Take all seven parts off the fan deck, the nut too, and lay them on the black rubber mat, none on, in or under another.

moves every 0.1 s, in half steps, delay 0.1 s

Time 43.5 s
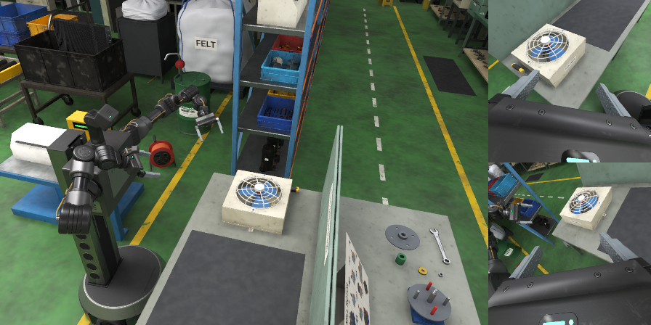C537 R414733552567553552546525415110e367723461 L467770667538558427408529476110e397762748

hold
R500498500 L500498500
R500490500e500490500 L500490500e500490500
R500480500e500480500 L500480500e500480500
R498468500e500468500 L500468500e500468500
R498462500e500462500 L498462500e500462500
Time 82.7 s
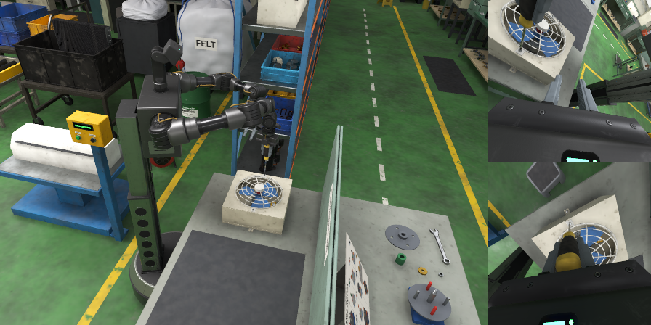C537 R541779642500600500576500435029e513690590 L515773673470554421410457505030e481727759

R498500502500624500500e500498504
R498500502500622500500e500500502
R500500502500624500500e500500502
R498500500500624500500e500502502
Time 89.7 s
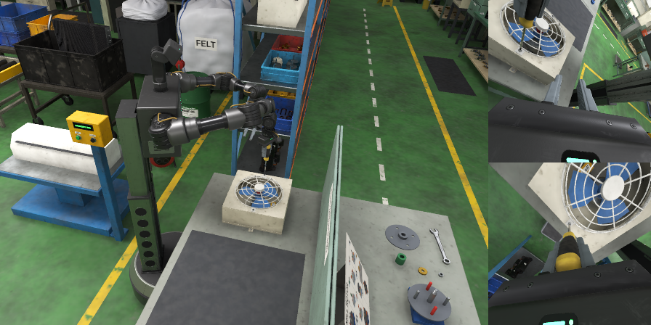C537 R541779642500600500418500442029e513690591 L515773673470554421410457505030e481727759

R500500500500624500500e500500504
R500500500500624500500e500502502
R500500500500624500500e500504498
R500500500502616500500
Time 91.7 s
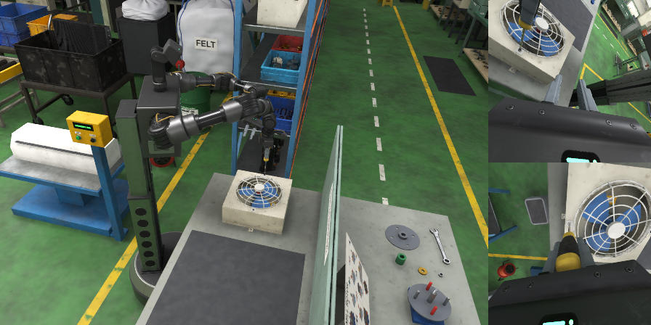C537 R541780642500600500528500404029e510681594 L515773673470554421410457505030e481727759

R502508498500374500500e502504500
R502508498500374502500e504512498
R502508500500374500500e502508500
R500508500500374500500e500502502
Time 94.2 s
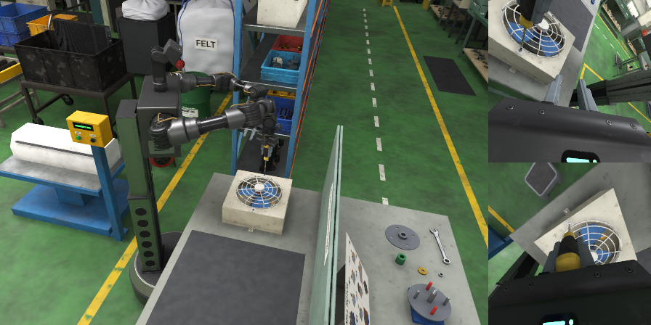C537 R541779642500600500569500427029e513690590 L515773673470554421410457505030e481727759

R498500502500624500500e500500502
R500498500500624500500e500500500
R500500500500624500500e500500502
R500500500500624500500e500500502
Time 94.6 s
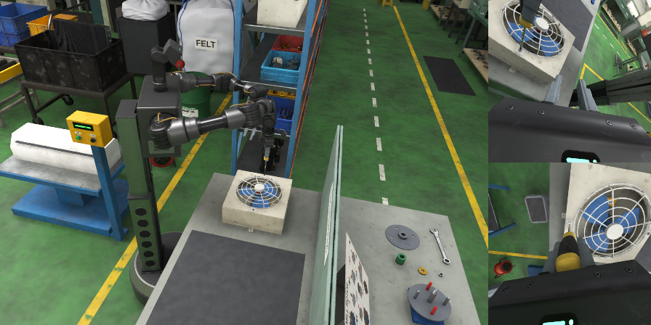C537 R541779642500600500490500400029e513690590 L515773673470554421410457505030e481727759

R500500502500624500500e500500504
R500500502500622500500e498494502
R500500500500622500500
R500500500500624500500e500500500
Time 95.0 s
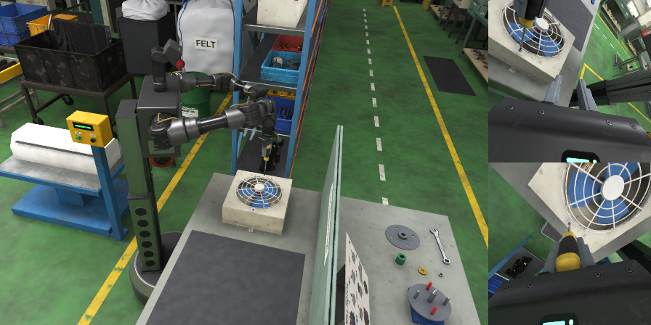C537 R541779642500600500418500442029e513690591 L515773673470554421410457505030e481727759

R500500500500624500500e500500500
R500498500500622500500e500500502
R500500500500624500500e500502500
R500500500500616500500e500502500
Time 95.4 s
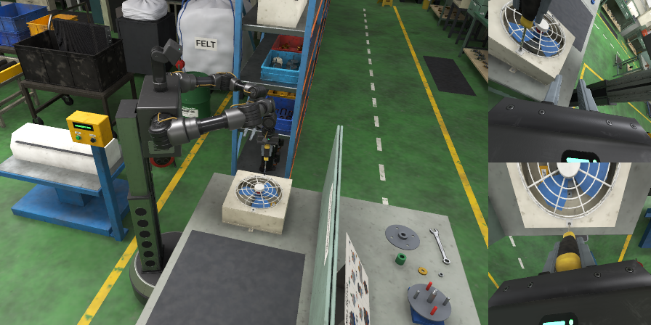C537 R541779642500600500406500534029e513690591 L515773673470554421410457505030e481727759

R500508500500576500500
R500514500500524500500
R498512500500458500500
R498508498500408500500
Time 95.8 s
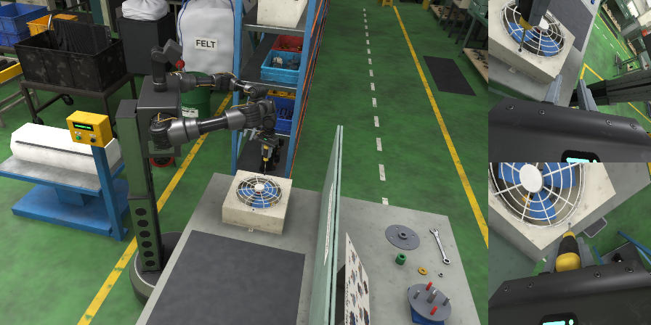C537 R541780642500600500416500554029e513691591 L515773673470554421410457505030e481727759

R498508498500382500500
R500508500500376502500
R500508500498374502500
R498508500498374500500
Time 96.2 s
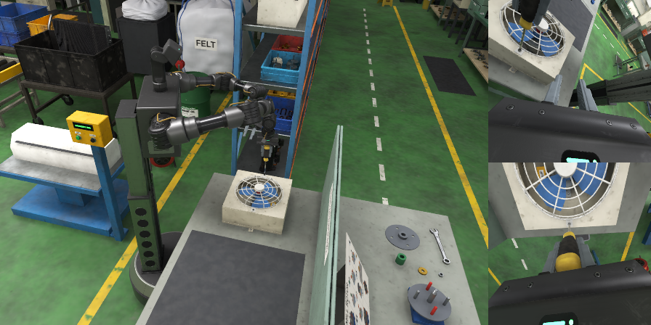C537 R541780642500600501401500486029e512687592 L515773673470554421410457505030e481727759

R498508500500374500500e490474513
R498508498500374500500
R498508498500372500500e495488509
R498508498498374500500e500500504
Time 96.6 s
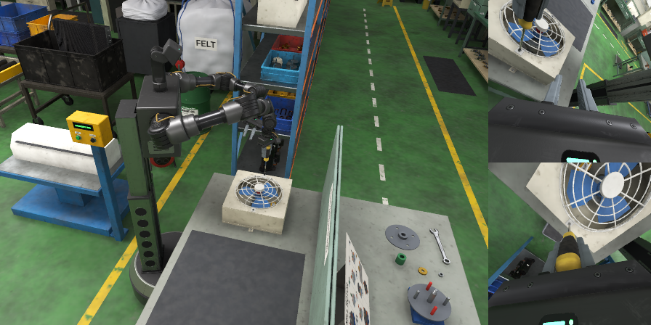C537 R541780642500600501446501416029e510681594 L515773673470554421410457505030e481727759

R500508498498376500500e502506502
R500508498500376500500e502504500
R500508498500376500500e502506500
R502508498500374500500e502506500
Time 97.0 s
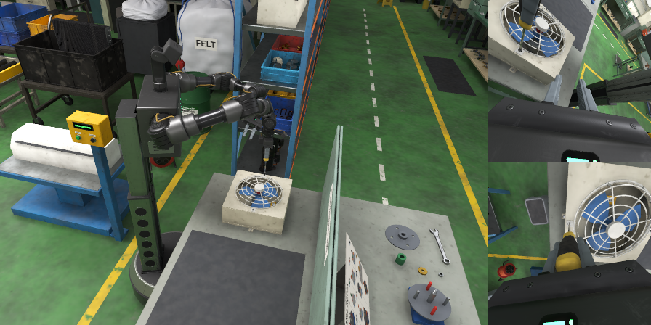C537 R540780642500600500528500404029e510681594 L515773673470554421410457505030e481727759

R502508498500374502500e500502502
R502508498500374502500e500502502
R500508500500372500500e502506502
R500508500500372500500e502506500
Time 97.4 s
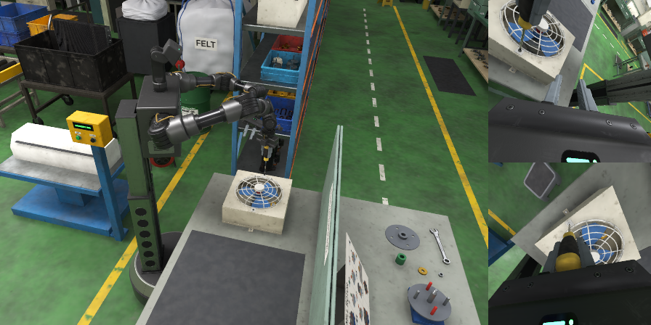C537 R541780642500600500591500458029e510681594 L515773673470554421410457505030e481727759

R500508500500374500500e502504500
R502508500500374502500e502508500
R502508500500374502500e502508500
R500508500500384502500e502508500
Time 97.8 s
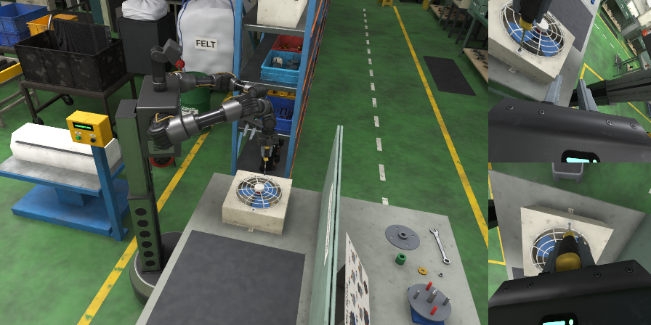C537 R541780642500600500586500551029e510682595 L515773673470554421410457505030e481727759

R500508500500422500500e500502500
hold
hold
hold
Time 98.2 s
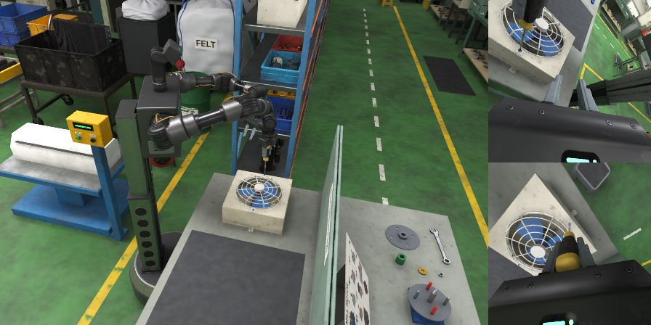C537 R541780642501600500564500577029e510681595 L515773673470554421410457505030e481727759

R500500498
R500492498500506502500
R500490498500546502500
R498492500500590500500
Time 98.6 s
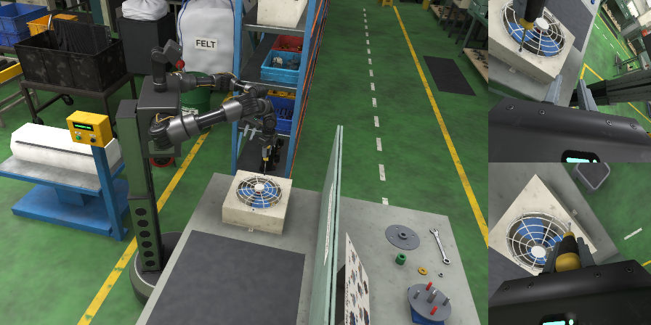C537 R541779642500600500572500569029e510681594 L515773673470554421410457505030e481727759

R496496500500616500500
R498498500500622498500
R500500498500624500500
R500500500500624500500
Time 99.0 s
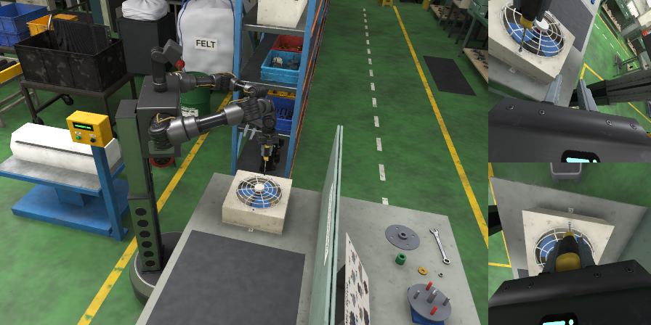C537 R541779641500600500598500483029e512687591 L515773673470554421410457505030e481727759

R498500500500624500500e506522497
R498500502500622500500e502508496
R498500500500622500500e500500500
R498500500500622500500e500500500
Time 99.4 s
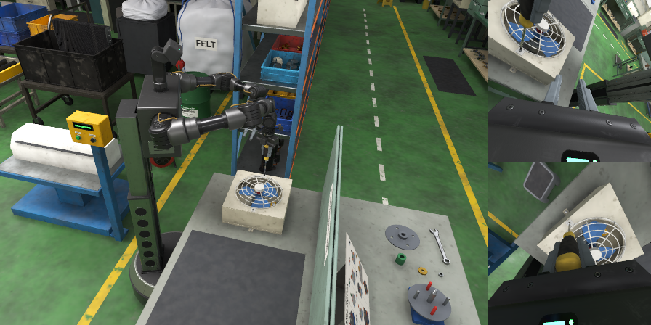C537 R541779642500600500552500415029e513689590 L515773673470554421410457505030e481727759

R498500500500624500500e500500500
R500500502500624500500e500498502
R500500500500622500500e500500502
R500500502500624500500e500500502
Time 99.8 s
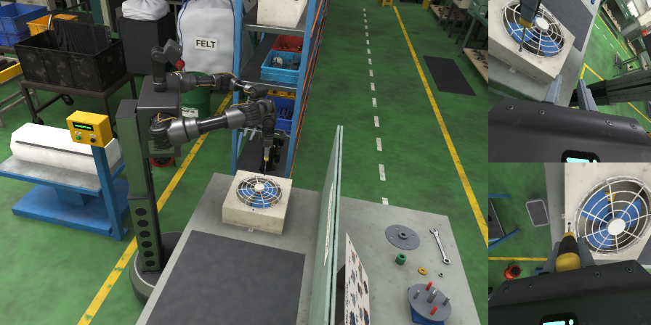C537 R541779642500600500480500402029e513689590 L515773673470554421410457505030e481727759

R500500500500624500500e500500502
R500498500500622500500e500500500
R500500500500622500500e500500502
R500500500500622500500e500502502
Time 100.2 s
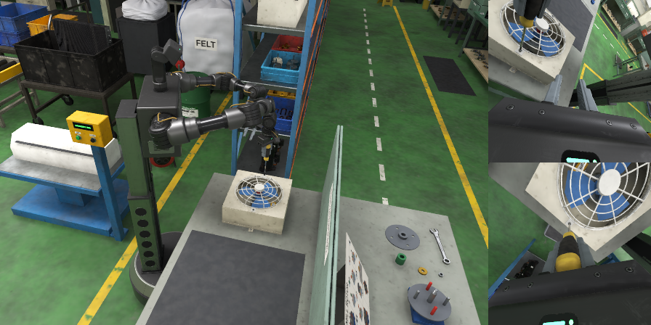C537 R541779642500600500413500451029e513690590 L515773673470554421410457505030e481727759

R500500500500624500500e500500502
R500500500500624500500e500500502
R500498500500624500500
R500500500500616500500
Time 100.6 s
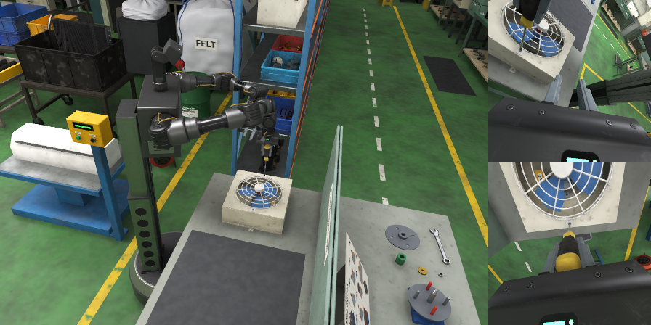C537 R541779642500600500406500534029e513690591 L515773673470554421410457505030e481727759

R500508500500576500500
R500514500500524500500
R498512500500458500500
R498508500500408500500e496480504
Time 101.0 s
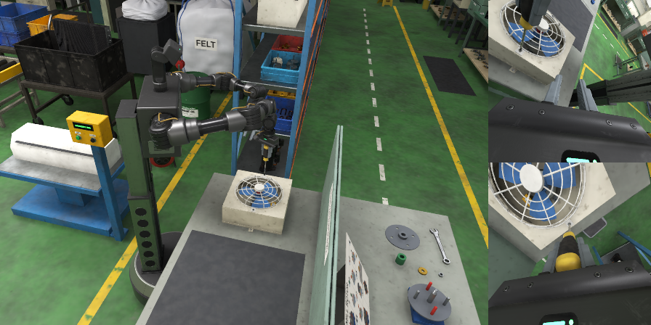C537 R541780642500600500412500547029e514693590 L515773673470554421410457505030e481727759

R498508500500382500500e493472505
R500508500500376500500
R500508500498372502500
R500508498498374500500
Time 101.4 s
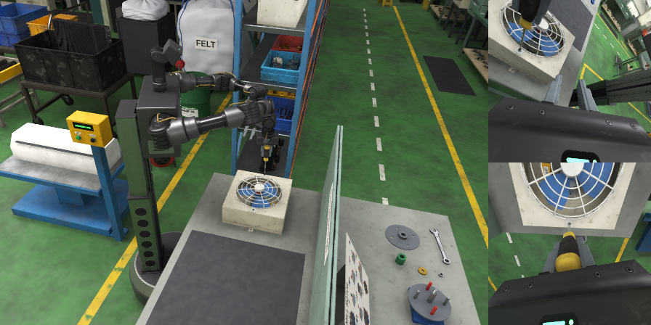C537 R541780642500600500403500476029e512687592 L515773673470554421410457505030e481727759

R498508498500372500500e490472513
R498508498500374500500e490472513
R498508498500374500500e493480511
R500508498500374500500e497492506
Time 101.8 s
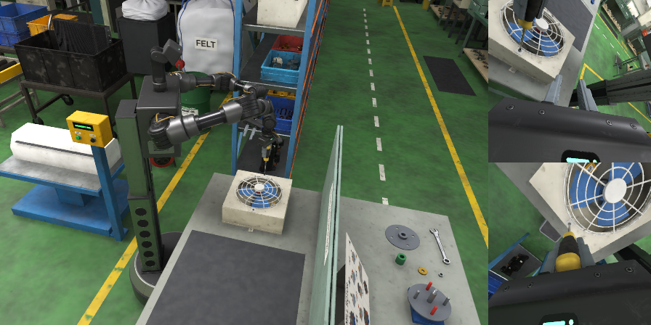C537 R541780642500600500455500411029e510682594 L515773673470554421410457505030e481727759

R500508498500374500500e500500502
R500508498500374500500e502506500
R500508498500374500500e500502500
R500508498500374500500e500502500
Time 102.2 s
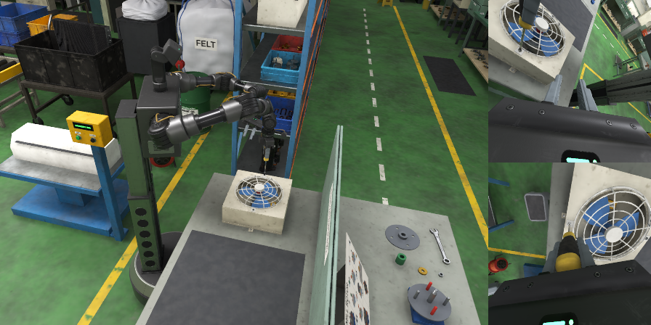C537 R541780642500600500538500408029e510681594 L515773673470554421410457505030e481727759

R500508498500374500500e502504500
R500508500500374500500e504510498
R500508500500374502500e502508500
R500508498500374502500e500502502
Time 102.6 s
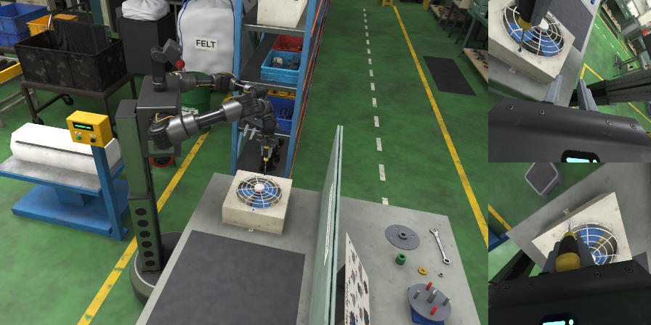C537 R541780642500600500595500468029e510681594 L515773673470554421410457505030e481727759

R500508498500374502500e502506502
R500508500500374500500e500500502
R500508500500374500500e502506502
R500508500500380500500e499500506
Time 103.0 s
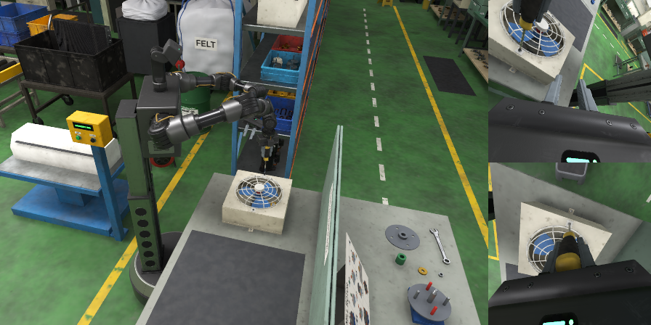C537 R541780642501600500581499559029e510681594 L515773673470554421410457505030e481727759

R500508500500420502500e499502506
R500508500500464502500
hold
R498508498500498500500
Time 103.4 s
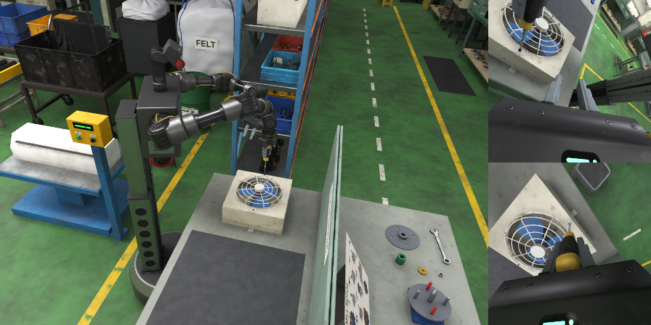C537 R541780642500600500564500577029e510680595 L515773673470554421410457505030e481727759

hold
hold
hold
R500480498500500502500
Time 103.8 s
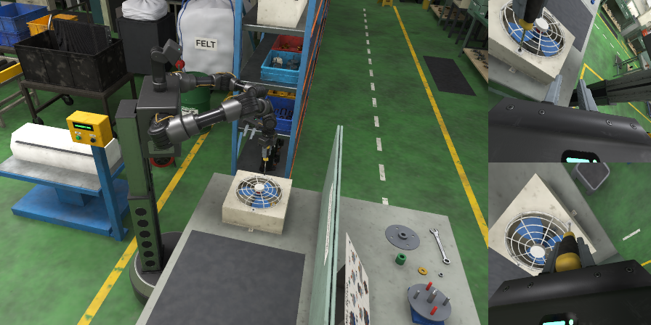C537 R541780642500600501564499577029e510680595 L515773673470554421410457505030e481727759

R499454494500510502500
R494438481500544500500
R488442464500578500500
R486450450500600500500
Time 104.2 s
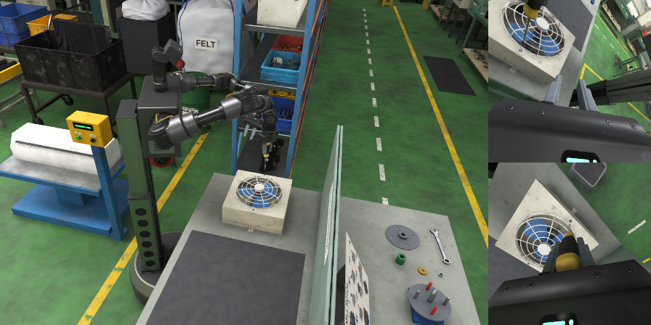C537 R540769637500600501587499549029e509675589 L515773674470554421410457505030e481727759

R486462446500606500500
R487474442500608502500
R487482442500608502500
R485490438500608502500
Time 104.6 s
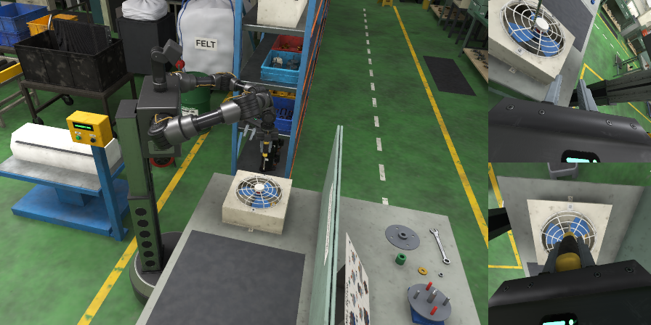C537 R537764627500600501599500486029e510674575 L515773673470554421410457505030e481727759

R483496436500608500500e500508430
R484500434500608500500e494498433
R484498434500608500500e491494439
R482498433500606502500e491500439
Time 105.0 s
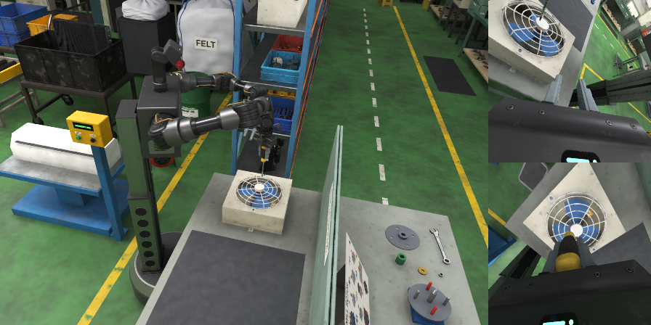C537 R534764614500600501563500422029e509674561 L515773673470554421410457505030e481727759

R481500435500606502500e487496438
R484502434500608500500e483492440
R483500436500608500500e481494439
R484498434500608500500
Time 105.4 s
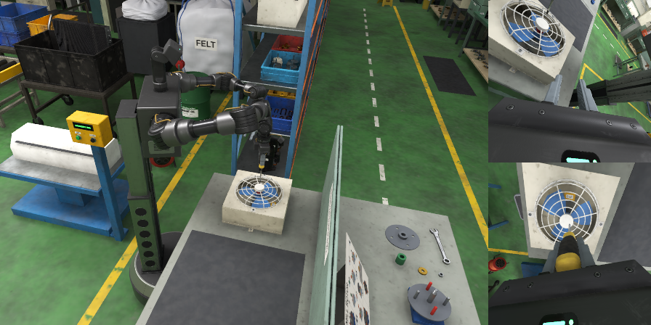C537 R531764601500600501493501400029e506674548 L515773673470554421410457505030e481727759

R484498434500608502500e479502439
R483502436500606502500e476496445
R483506436500608502500e476500447
R485514440498608500500
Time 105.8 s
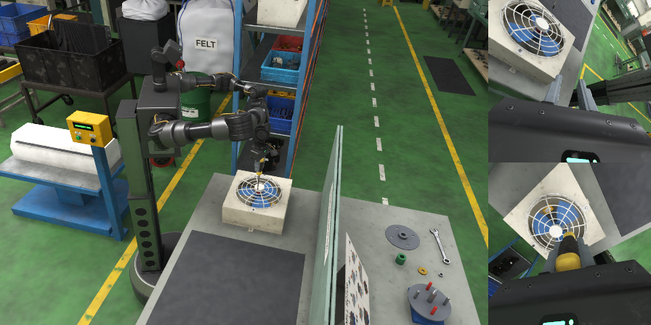C537 R528764588500600501427500432029e501674536 L515773673470554421410457505030e481727759

R487522444500608500500
R486534448500606500500
R488540450500604502500e489534458
R491538461500590502500e492528469
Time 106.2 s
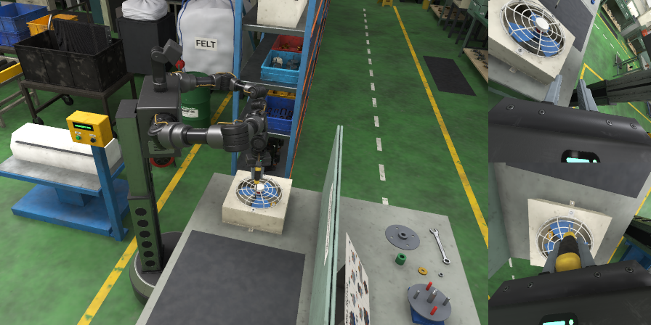C537 R525771577500600500400500499029e498680526 L515773673470554421410457505030e481727759

R493528471500572500500e493524477
R494516485500542500500e495514487
R497506494500516500500
hold
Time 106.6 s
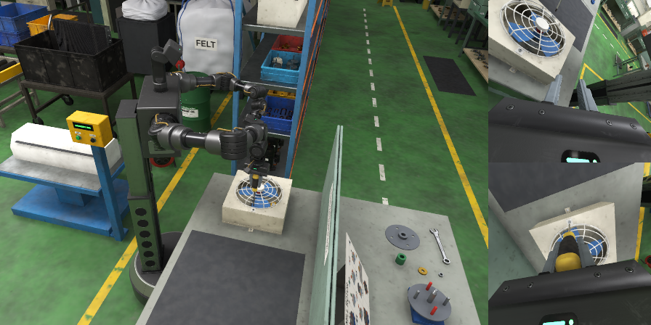C537 R524775573500600501405500532029e497683522 L515773673470554421410457505030e481727759

hold
hold
R500510500
R500522500
R498530500
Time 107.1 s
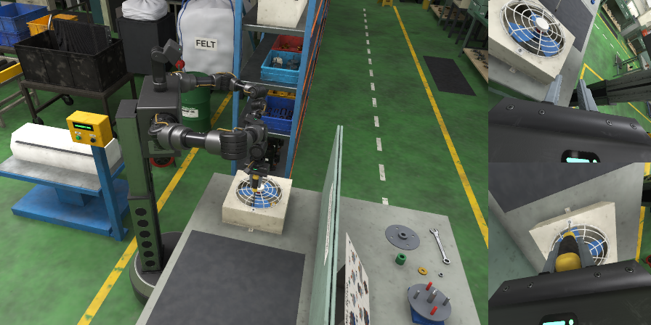C537 R524777573500600500405500532029e498685522 L515773673470554421410457505030e481727759

R500528500
R500524500
R500518500500494500500
R498510500500454498500
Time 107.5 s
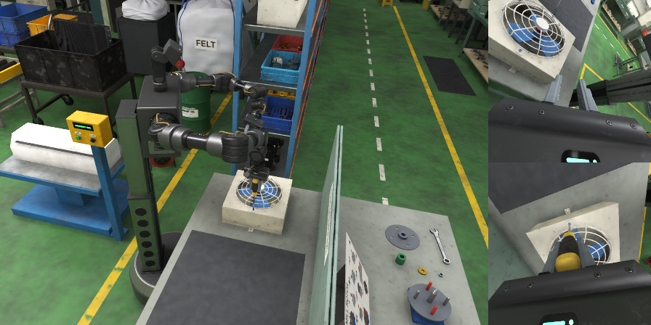C537 R524781573500600500404500529029e499688523 L515773673470554421410457505030e481727759

R498510500500410498500
R500510498500382500500e501492506
R502510498500378502500e501490506
R502510498500378502500e501490506
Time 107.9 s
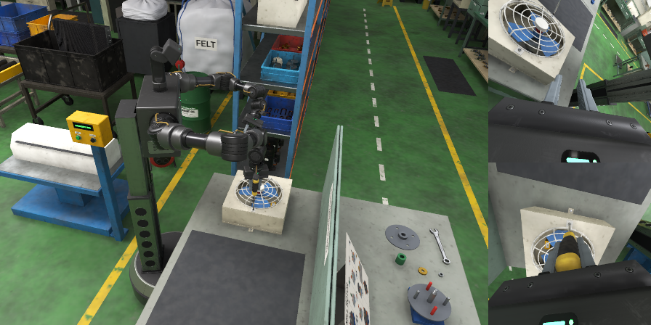C537 R524781573500600500412500453029e499686524 L515773673470554421410457505030e481727759

R500510498500378500500e500496502
R500510498500376500500e500496500
R500510498500376498500e500496502
R500510496500376500500e500494502
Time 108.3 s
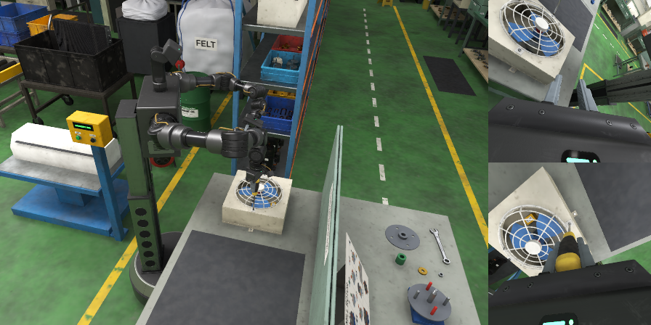C537 R523781573500600500467500406029e499684525 L515773673470554421410457505030e481727759

R502510496502376500500e499510494
R502510498500378500500e501514494
R502510498500378500500e502510498
R502510498502376500500
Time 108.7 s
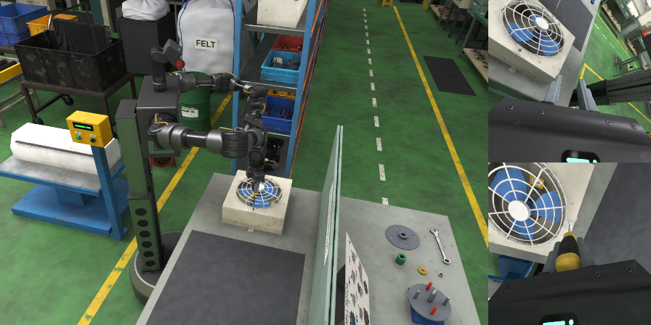C537 R524781573500600500549500413029e499684524 L515773673470554421410457505030e481727759

R502510498502376500500
R502510498502378498500
R502510498502376500500e500512496
R502510498500378500500e500510496
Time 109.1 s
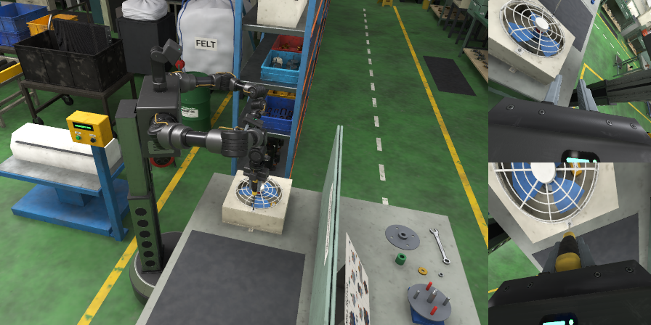C537 R524781572500600500598500479029e499684524 L515773673470554421410457505030e481727759

R502510500500376500500e502502500
R502510500502376500500e500494502
R502510500502384500500
R502510500502422500500
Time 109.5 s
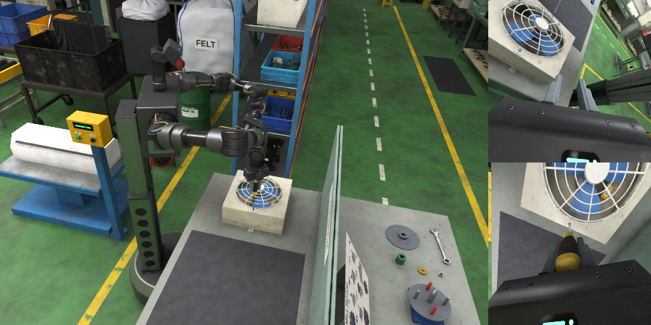C537 R524781572500600500581500558029e499683525 L515773673470554421410457505030e481727759

hold
hold
hold
R500500500
R500492500502508500500
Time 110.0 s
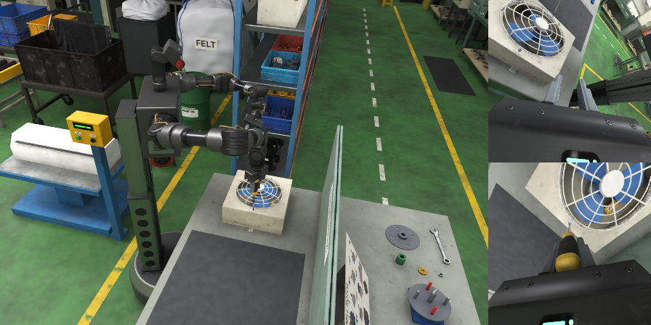C537 R524781572500600500572500569029e499683525 L515773673470554421410457505030e481727759

R500490500502546500500
R500492500500590500500
R498498500500616500500e500506498
R498498500500624500500
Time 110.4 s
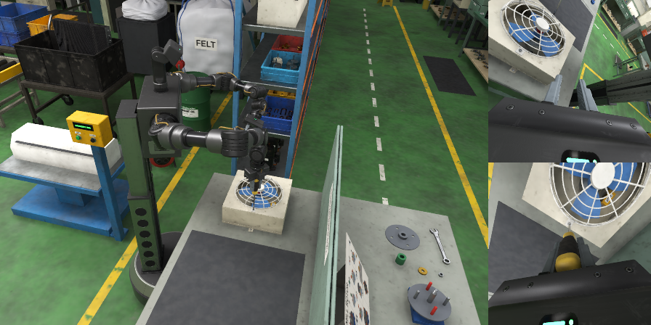C537 R524780572500600500594500535029e498683524 L515773673470554421410457505030e481727759

R498498500500624500500
R498500500500622500500
R500500500500622500500e502508500
R498500500500622500500
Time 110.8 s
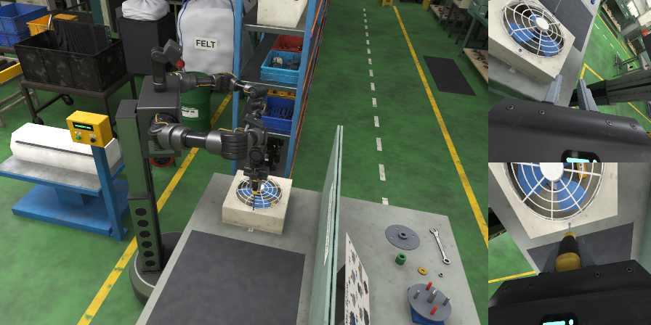C537 R524780572500600500582500443029e498685523 L515773673470554421410457505030e481727759

R498500502500624500500
R498500502500624500500
R500500500500624500500e502504502
R500500500500624500500
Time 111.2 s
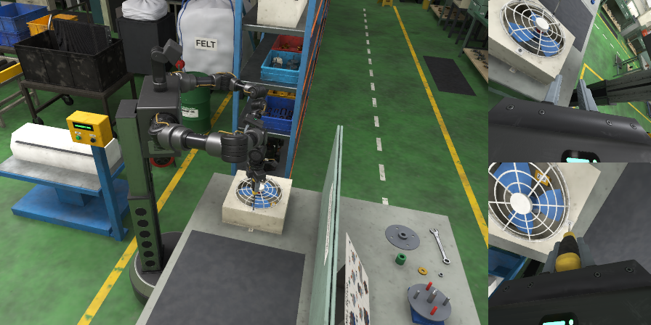C537 R524780572500600500521500402029e498687522 L515773673470554421410457505030e481727759

R500500502500624500500
R500500502500622502500
R500500500500624500500e502508500
R500500500500624500500e500490504
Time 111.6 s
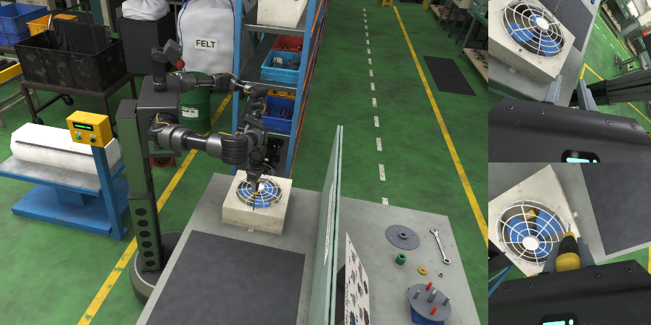C537 R524780573500600500440500420029e499689522 L515773673470554421410457505030e481727759

R500500500500622500500e500488504
R500498502500624500500
R500498502500622500500e500502498
R500500500500624500500
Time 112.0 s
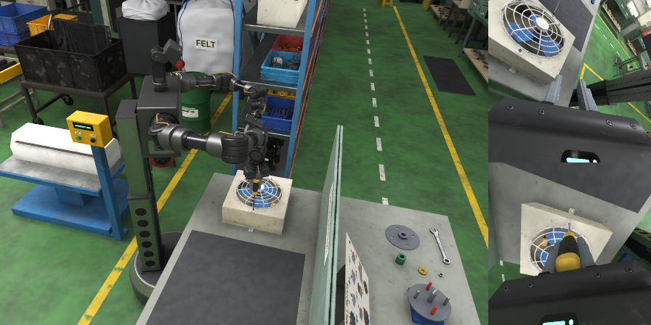C537 R524780573500600500400500493029e499688522 L515773673470554421410457505030e481727759

R500500500500622500500
R500502500500616500500e500496500
R500508500500576500500e501488506
R500512500500524500500e502492504
